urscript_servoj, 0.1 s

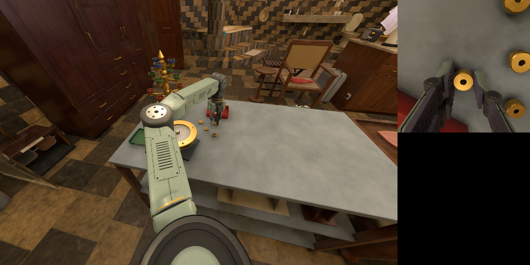R joints -23 98 92 69 82 91 -68, 844 -132 20, 1 0 -100, -36 93 0, 23. Torso joints 590. Base. Head -3 44. Camera 238 -4 524, 72 -4 -69, -5 -100 0
servoj([-0.3950, 1.7055, 1.6050, 1.2069, 1.4372, 1.5834, -1.1786])
rq_move(207)
set_torso([0.590])
set_base([0.000, 0.000, 0.0000])
set_head([-0.0548, 0.7661])

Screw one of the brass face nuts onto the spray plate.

servoj([-0.3937, 1.7270, 1.5937, 1.2008, 1.4219, 1.6021, -1.2107])
rq_move(255)
set_base([0.000, 0.000, 0.0002])
set_head([-0.0560, 0.7655])
